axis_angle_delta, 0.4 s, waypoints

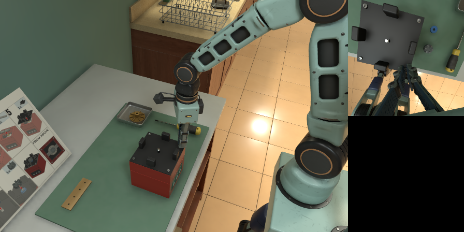R 405 -52 162, 0 0 -100, 49 -87 0, 7. Base. Camera 223 575 855, 24 -70 -67, -93 -36 5

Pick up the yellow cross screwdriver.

position: 0.0 0.0 0.1; gripper: 2.2
